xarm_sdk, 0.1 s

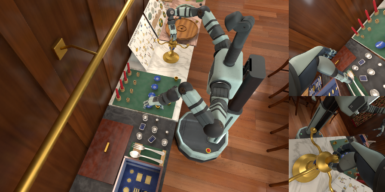R 452 -394 226, 0 0 -100, -44 90 0, 24, tips 13 21 104, 20 57 105, 5 57 105, -8 34 55. L 424 369 355, 0 0 -100, -100 -1 0, 81, tips 13 10 103, 18 -89 104, 3 -89 105, -11 -90 102. Base. Camera 295 947 1344, 17 -53 -83, -96 -27 -2
right.set_servo_cartesian([452.2, -393.9, 225.7, 179.9, -0.2, -154.2])
right.set_gripper_position(248)
right.move_thumb(12.7, 20.7, 104.2)
right.move_index(19.7, 56.9, 104.9)
right.move_middle(5.2, 56.8, 104.6)
right.move_ring(-8.1, 33.9, 54.5)
left.set_servo_cartesian([424.2, 368.5, 354.5, -180.0, 0.2, -89.7])
left.set_gripper_position(850)
left.move_thumb(12.6, 10.3, 103.3)
left.move_index(17.7, -89.0, 104.3)
left.move_middle(3.4, -89.5, 105.3)
left.move_ring(-10.5, -90.1, 102.1)
base.move(0.0, 0.0, 0.0)

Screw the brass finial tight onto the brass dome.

right.set_servo_cartesian([452.0, -392.9, 225.0, 179.9, -0.2, -173.7])
right.set_gripper_position(80)
right.move_thumb(15.7, 49.7, 93.2)
right.move_index(18.1, 42.1, 100.1)
right.move_middle(5.1, 44.1, 99.1)
right.move_ring(-8.1, 33.4, 52.7)
left.set_servo_cartesian([423.9, 368.0, 354.9, -179.9, 0.2, -89.7])
base.move(0.0, 0.1, 0.0)
